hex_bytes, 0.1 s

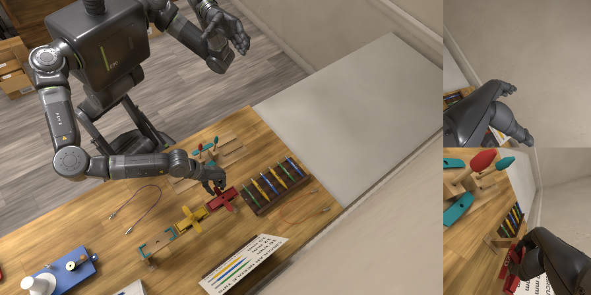R 88 1000 397, 31 84 -44, 82 -1 57, 14, tips 16 26 124, 16 65 126, 7 44 64, -10 42 57, -22 41 51. L 66 552 665, -13 -1 -99, -99 -4 13, 96, tips 15 12 123, 21 -106 124, 4 -106 125, -13 -107 122, -28 -104 102. Base. Camera 1142, 9 86 50, 99 -10 0

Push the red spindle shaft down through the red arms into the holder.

8057FD795800800800D1B8007BD80080084D8008007F982280D7E681580C7F382C800800800800800800000800800800800800800800800800800800800800800800800800800
